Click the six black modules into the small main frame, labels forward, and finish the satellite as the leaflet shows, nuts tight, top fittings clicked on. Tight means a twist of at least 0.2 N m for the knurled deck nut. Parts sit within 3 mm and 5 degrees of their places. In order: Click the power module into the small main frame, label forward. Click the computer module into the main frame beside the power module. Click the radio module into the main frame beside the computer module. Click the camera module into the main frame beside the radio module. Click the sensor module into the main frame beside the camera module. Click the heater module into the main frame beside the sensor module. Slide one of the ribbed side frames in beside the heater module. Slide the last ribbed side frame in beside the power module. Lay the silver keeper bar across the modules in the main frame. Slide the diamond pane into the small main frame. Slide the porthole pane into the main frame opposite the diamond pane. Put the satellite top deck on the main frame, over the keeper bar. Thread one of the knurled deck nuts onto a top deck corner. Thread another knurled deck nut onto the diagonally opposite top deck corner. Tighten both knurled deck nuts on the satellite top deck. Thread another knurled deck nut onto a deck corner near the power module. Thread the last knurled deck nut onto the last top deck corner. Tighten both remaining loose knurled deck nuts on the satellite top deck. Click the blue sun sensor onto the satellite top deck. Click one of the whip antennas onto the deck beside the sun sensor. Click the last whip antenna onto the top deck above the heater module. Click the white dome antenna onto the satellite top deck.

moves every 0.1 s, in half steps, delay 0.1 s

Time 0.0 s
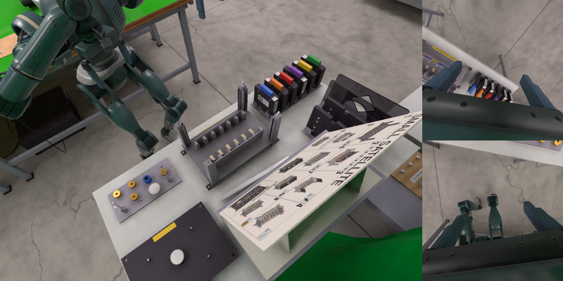C558 R413617390501600500447501415110e358596349 L490606449500600500553500585110e469570518

hold
B503501498
B510503494
B519506489
B529508483
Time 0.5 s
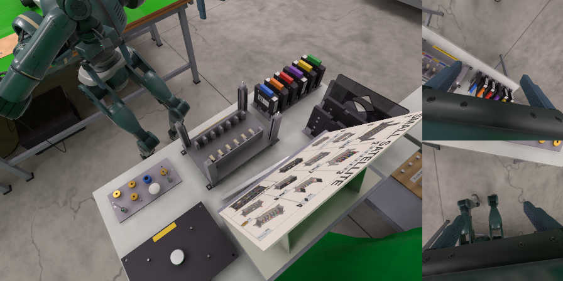C558 R414617389501600500446501416110e359596348 L492606446501600500554500584110e471570517

B538511478
B547513473
B553515469
B559516466
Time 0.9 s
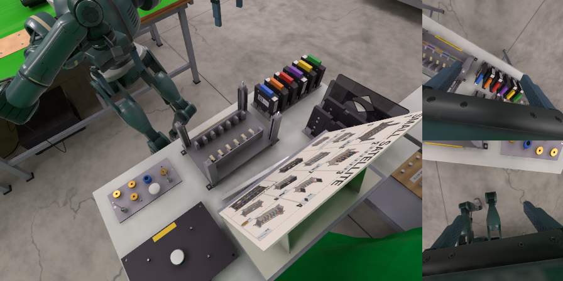C558 R427617378501600500439501421110e369596342 L509606429501600500561500579110e495570501

B563517463
B566517462
B567518461
B567518461
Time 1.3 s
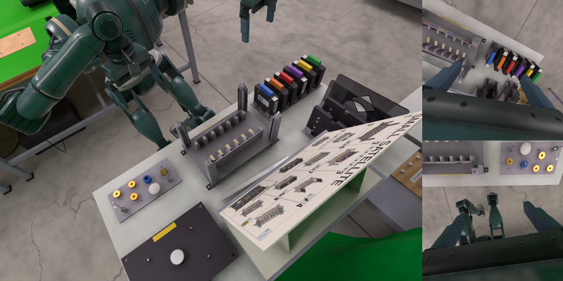C558 R442617362501600500431501428110e381596333 L530606404500600500569500572110e523570476

B565517462
B562516464
B557516467
B551514470
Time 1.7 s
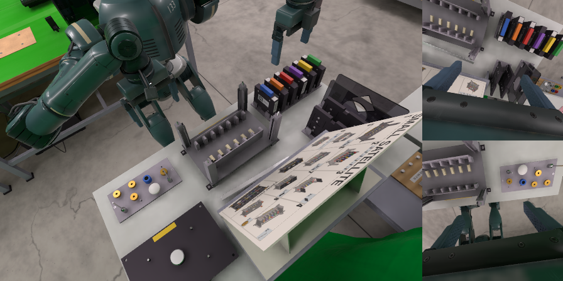C558 R454617347501600500424501435110e389596325 L545606380500600500576500565110e543570456

B544512474
B536510479
B527508484
B517505490
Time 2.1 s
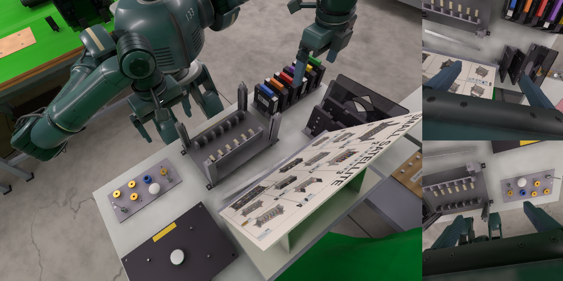C558 R463617334501600500419501441110e397596316 L556607360500600500581500559110e562570432

B507502496
hold
hold
hold
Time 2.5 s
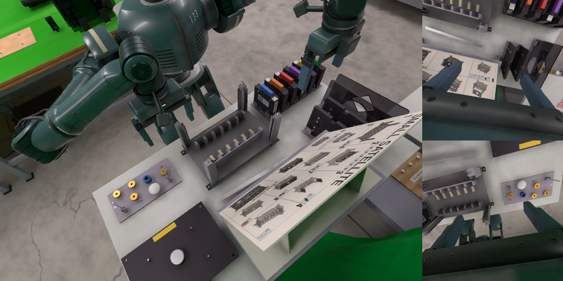C558 R463617333501600500419501442110e397596315 L556606358500600500581500558110e563570430

hold
hold
hold
R499496492500500500460 L499508510500500500460
R495496482500502500460e490490503 L500520524500500500460
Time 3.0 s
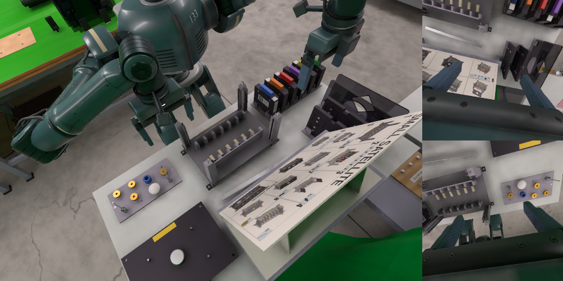C558 R463617333501600500419501441110e397596315 L557607358500600500581500558110e564571431

R489504461500506500460e469484508 L502536548500500500460
R485516439500508500461e455478513 L503552570500500500460
R479526412500510500500e451476516 L502568586500500500460
R474532394500512500500e455486515 L501576598500500500460
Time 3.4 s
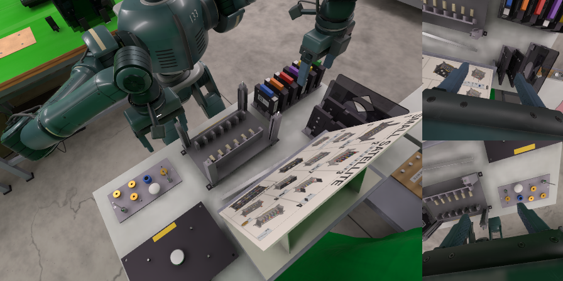C558 R461619322501600500417501445079e389592317 L557615370501600500581500558076e571576445

R471536383500514500500e471504508 L500580604502500500460
R471538383498516500500 L500580602502500502464
R471544383498516500500 L502582602
R470550387498514500500 L502580602
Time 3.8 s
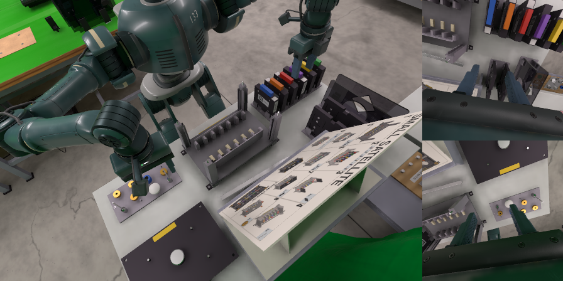C558 R455627298501600500411501454063e385594318 L556633391500600500581500558040e575587467

R474562394498512500500 L500578600
R477578404498512500500 L501576596
R482596422498510500500 L500564576
R486608441498506500500 L500554556
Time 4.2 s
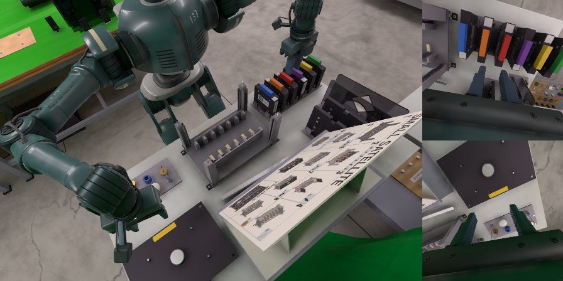C558 R450641276501600500407501463063e388600317 L556649412500600500581500558027e572599487

R491606461498504500500 L500542530
R498594478 L501530512
R501570490 L500518502
R500544498500500500500 L500510498
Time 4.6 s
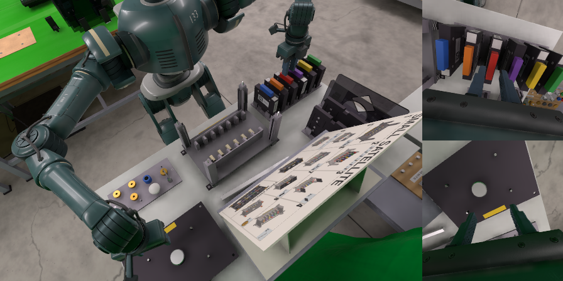C558 R449662269501600500406501465063e389607316 L556657418500600500581500558027e571603492

R500520500
hold
hold
hold
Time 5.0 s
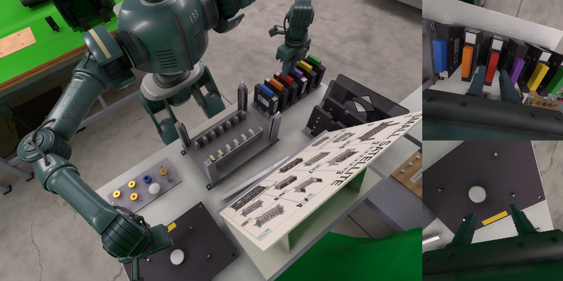C558 R449666268501600500406501465063e389608316 L556658418500600500581500558027e571603491

L498512500
L496524500500502500500
L498526500
L500524500
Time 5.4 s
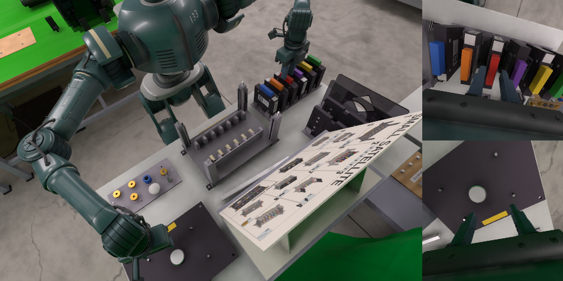C558 R449666268501600500406501465063e389608316 L555662418500600500582500557027e571603491

L500518500
L500510498
hold
hold
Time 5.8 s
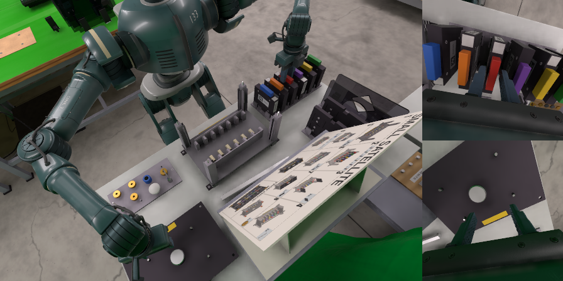C558 R449666268501600500406501465063e389608316 L555664418500600500582500557027e571604491

hold
L500500502500500498473
hold
L500500500500500500500
hold
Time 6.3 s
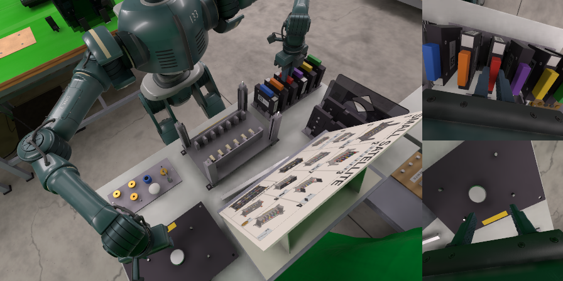C558 R449666268501600500406501465063e389608316 L555664418501600500582499557014e571604491

hold
hold
L500494500
L500482500
L500458498
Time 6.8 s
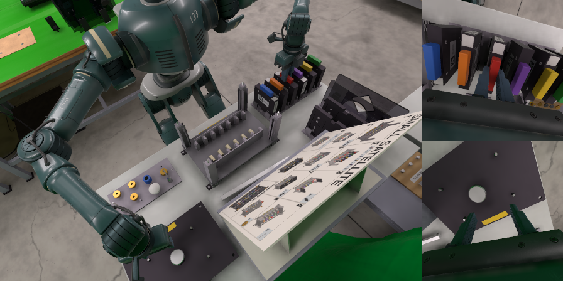C558 R449666268501600500406501465063e389608316 L556663418500600500582500557014e571603491

L502430494e500480498
L511406485e505470486
L520394471e509460467
L517394455
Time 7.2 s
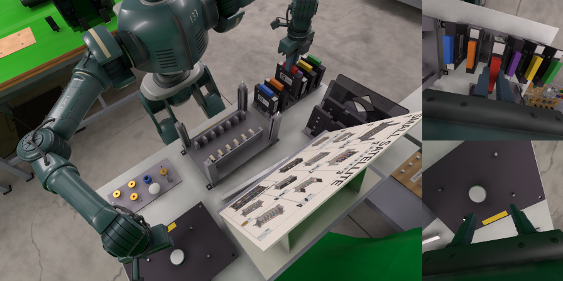C558 R449666269501600500406501465063e389608316 L558645415500600500582500558014e572598488

L504402444
L475424436
L441456429
L415484427e501448406
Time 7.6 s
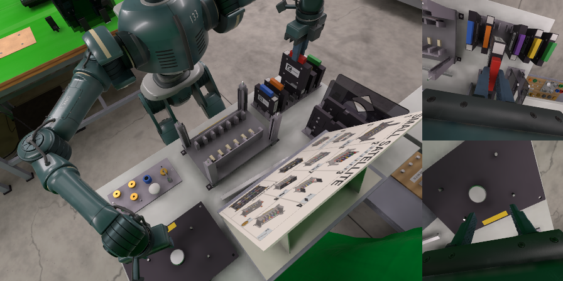C558 R449666268501600499406501465063e389608316 L555629403500600501582499558014e574589477

L403498429e493450401
L397504428e484454393
L395506428e476460390
L401512432e470468393
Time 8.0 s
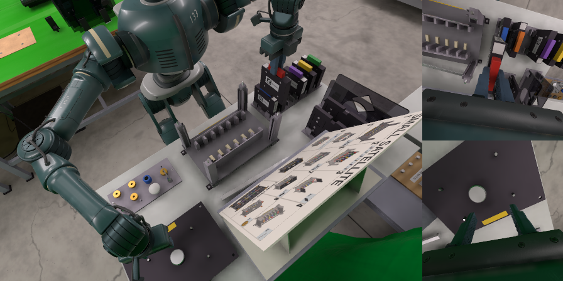C558 R449666268501600500406501465063e389608316 L535629387501600501582499558014e573578455

L408522439e465478401
L428536450
L454552468
L479552484
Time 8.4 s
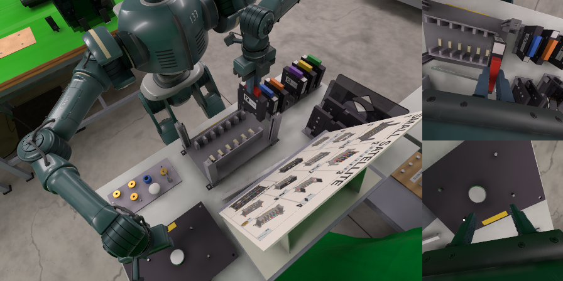C558 R449666268501600500406501465063e389608316 L517636375501600500582499558014e566574431

L494540496
L500522498500498500500
L500512500500498500500
L500506500
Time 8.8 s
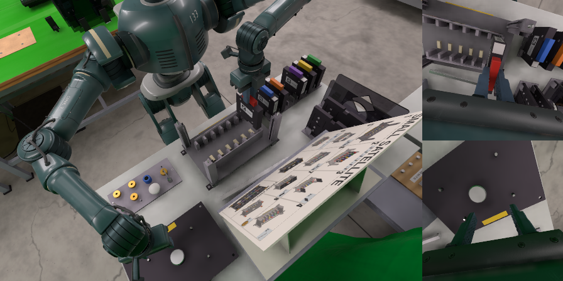C558 R449666268501600500406501465063e389608316 L516642374500600500581499558014e566577429

hold
hold
hold
L500510500
L498522502500502500500
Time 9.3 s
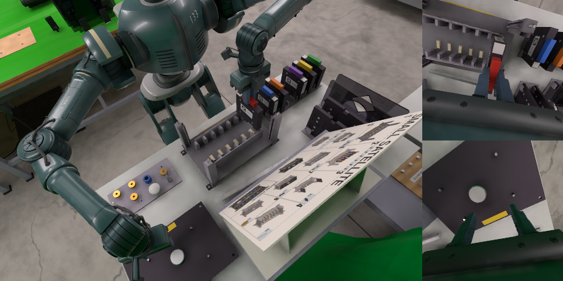C558 R449666268501600500406501465063e389608316 L516643374500600500581500558014e566578429

L498536502
L500544500e503514492
L500542500
L500536500
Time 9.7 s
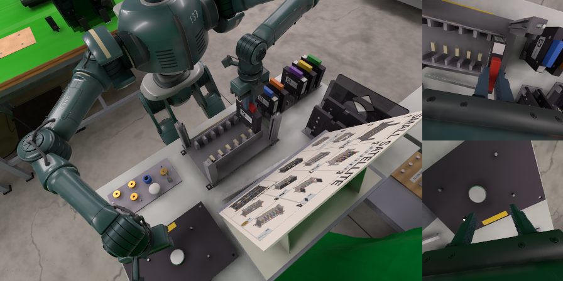C558 R449666268501600500406501465063e389608316 L516652374500600500582500558014e567581427

L500532500
L500530500
L500530500
L502526500
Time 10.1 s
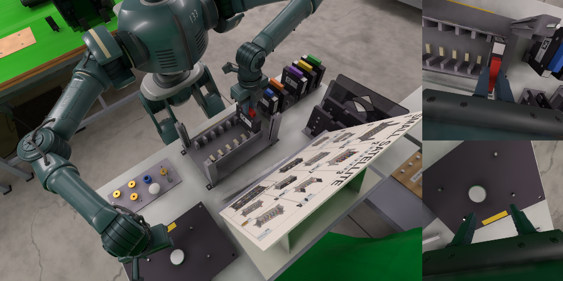C558 R449666269501600500406501465063e389608316 L516657374500600500582500557014e567583426

L502520502
L502516502
L502510502500500500500
L502506502
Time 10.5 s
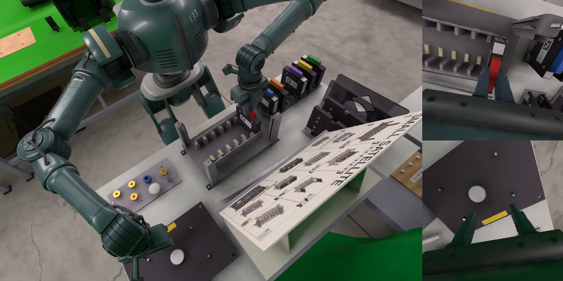C558 R449666269501600500406501465063e389608316 L516657374500600500582500557014e567584426

L502500500
L502496500
L502494500
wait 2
L500496500500500500514
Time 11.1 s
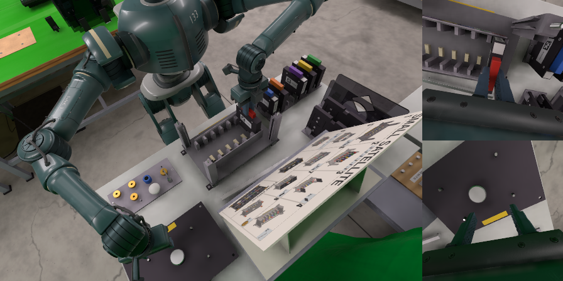C558 R449666268501600500406501465063e389608316 L516657374500600500582500557014e567584426

hold
hold
hold
L500494502
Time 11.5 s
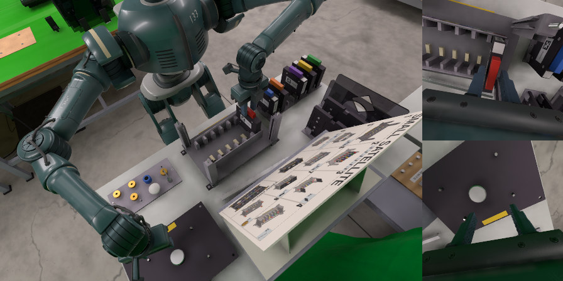C558 R449666268501600500406501465063e389608316 L516656374500600499582501558028e567584426

L500480502
L504462504500494500500
L511446509500484500500e500468526
L526450522502470500500
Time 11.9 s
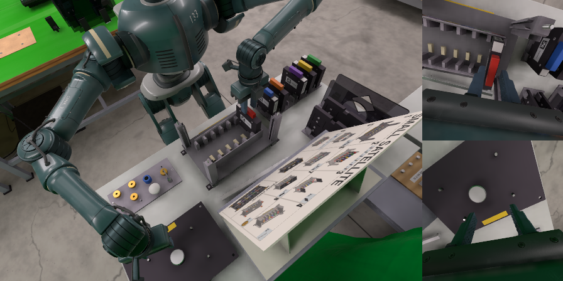C558 R449666268501600500406501465063e389608316 L516652374500600499581500559028e567582428

L539470535500452500500
L553490548500434500500
L562500557500422500500
L566500559502416500500e521506592
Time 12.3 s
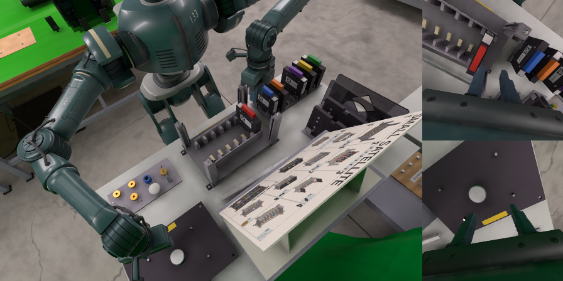C558 R449666268501600500406501465063e389608316 L525645383500600499551500586028e572579444

L568500559502416500500e515510593
L568500559500416500500e511518595
L568500561500416500500
L566500561500414500500
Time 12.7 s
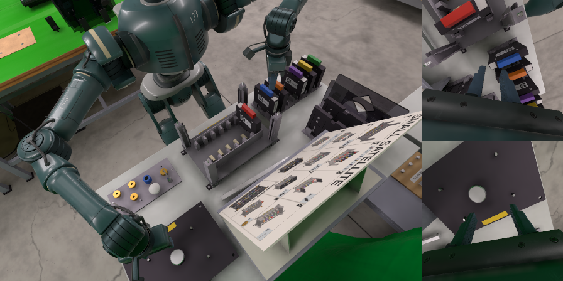C558 R449666268501600500406501465063e389608316 L540645396500600499491501600028e574583465

L566500561502414498500
L568500559502414498500
L568500559502416500500
L568500561500416500500
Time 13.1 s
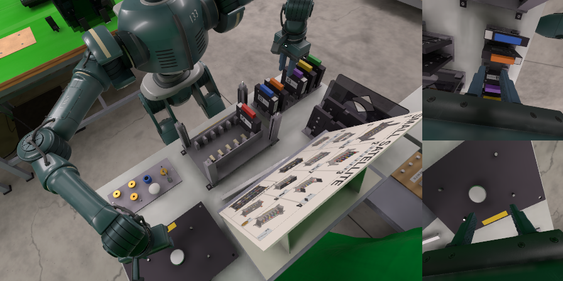C558 R449666268501600500406501465063e389608316 L552645408500600500440500580028e573590480

L568500561500416498500
L568500559502414498500
L568500559502414500500
L570500559500416500500
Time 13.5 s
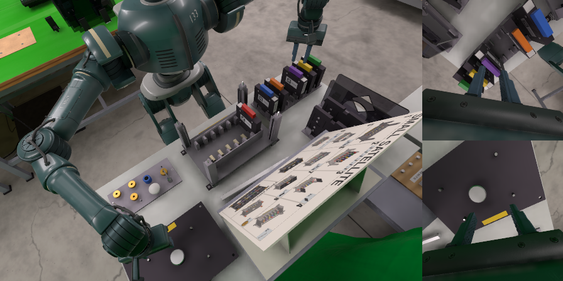C558 R449666268501600500406501465063e389608316 L566645421500600500404500529028e569601495

L568502559500416500500
L564516557502420498500e473542534
L558542551502428498500e476540530
L545564537500444498500e476530528
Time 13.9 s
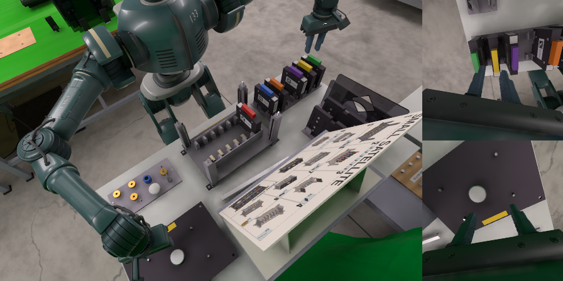C558 R449666268501600500406501465063e389608316 L579646434500600500405500468028e563611505

L526574524502468500500
L511562511500486500500
L504542502
L500524500500500498500
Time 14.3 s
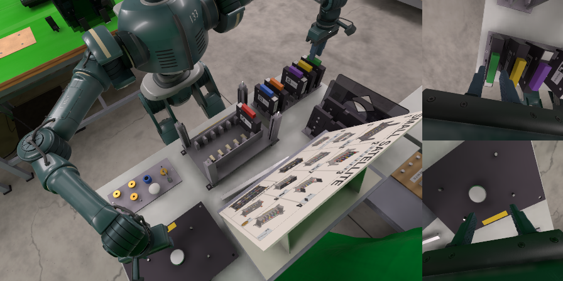C558 R449666268501600500406501465063e389608316 L586661440500600500418500443028e558615509

L500514500
L500506498
hold
L500500500
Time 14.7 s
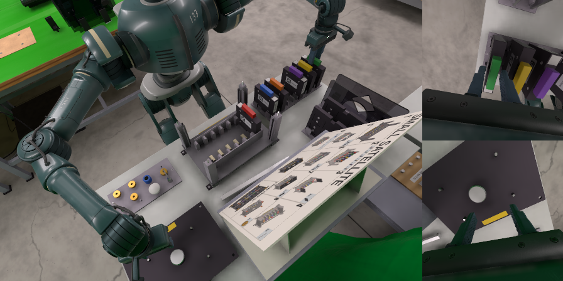C558 R449666268501600500406501465063e389608316 L586664440500600500418500443028e559615509

hold
hold
L500500500500500500472
hold
hold
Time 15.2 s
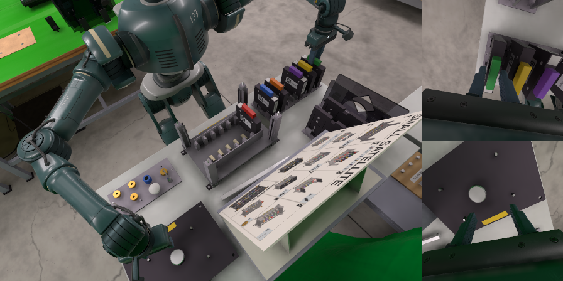C558 R449666268501600500406501465063e389608316 L586664440500600500418500443016e558615509

hold
hold
hold
L500492500
L500480500
